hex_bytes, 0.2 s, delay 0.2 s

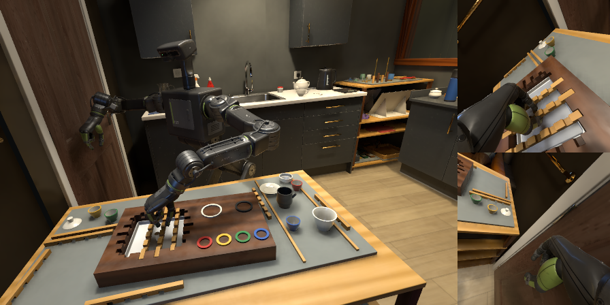R -654 341 997, 0 100 0, -46 0 -89, 16, tips 15 25 124, 15 69 126, 6 43 74, -10 40 66, -21 39 60. L -240 463 565, -3 100 -4, 99 3 14, 5, tips 16 -34 125, 16 -61 126, 6 -45 64, -10 -42 57, -22 -41 52. Base. Camera 536, -3 39 92, 100 7 0

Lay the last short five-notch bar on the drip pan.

800800800800800800D528008008008008008008008008008008008008008008007F37EA605800800800D978008008008008008008017F381680081A83980A80E816800800800
